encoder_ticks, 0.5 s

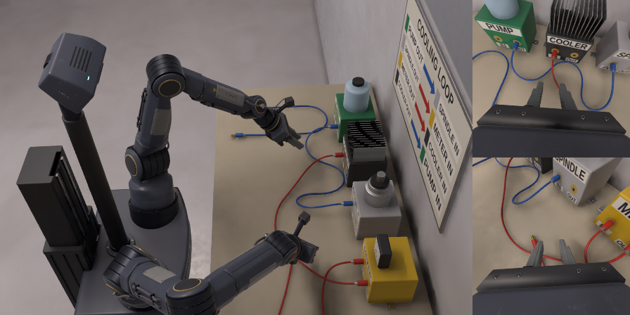R joints 34 43 53 107 131 -28 -17, 525 -73 84, 36 54 -76, 84 -55 1, 32. L joints -48 29 -69 113 -129 -14 -52, 534 299 136, 64 9 -76, 13 -99 0, 32. Torso joints 487. Base. Camera 405 -969 1386, -4 69 -72, 100 -1 -6
2433,2537,2655,3261,3541,1735,1858,32,1501,2373,1267,3334,585,1887,1454,32,487,0,0,2048

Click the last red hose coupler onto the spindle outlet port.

2508,2639,2778,3237,3582,1584,1619,32,1500,2373,1267,3334,585,1887,1454,32,487,0,0,2048
